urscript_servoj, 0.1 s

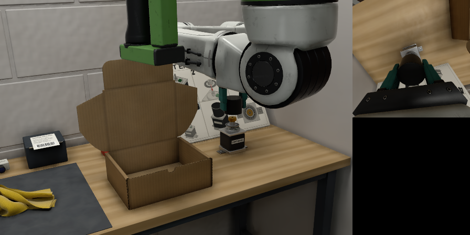R joints -6 94 93 102 87 86 104, 773 -334 157, -1 0 -100, 33 94 0, 57. Torso joints 358. Base. Camera -33 482 489, 77 -56 -31, -60 -80 -4
servoj([-0.1077, 1.6376, 1.6254, 1.7739, 1.5109, 1.5024, 1.8170])
rq_move(99)
set_torso([0.358])
set_base([0.000, 0.000, 0.0000])

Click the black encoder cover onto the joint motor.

servoj([-0.1031, 1.6232, 1.6415, 1.7645, 1.5326, 1.4889, 1.8211])
rq_move(131)
